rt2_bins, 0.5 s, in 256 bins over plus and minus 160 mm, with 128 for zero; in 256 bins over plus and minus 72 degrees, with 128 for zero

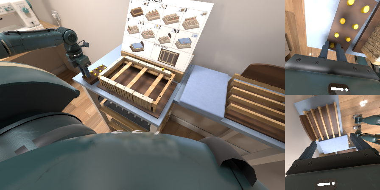R 548 -258 350, 0 -1 -100, -100 0 0, 110. L 344 566 39, -1 0 -100, 0 -100 0, 24. Base. Head 31 52. Camera 94 39 465, 53 32 -78, 52 -85 0

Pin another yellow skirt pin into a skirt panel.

0 128 128 128 128 128 128 0 128 128 127 129 128 128 254 128 128 128 128 128
